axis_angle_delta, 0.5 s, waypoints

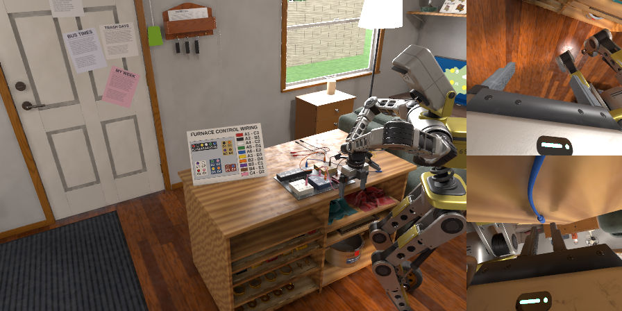R 179 -301 32, -81 -17 -57, 20 -98 0, 25. L 331 190 169, 0 0 -100, -72 -70 0, 110. Base. Camera 426 1515 990, 28 -85 -45, -96 -28 -5

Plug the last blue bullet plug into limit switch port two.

right position: -0.1 0.1 -1.6; rotation: 0.23 -0.92 -0.31 0.3
left position: 0.0 0.0 0.0
base: 0.0 0.0 0.0
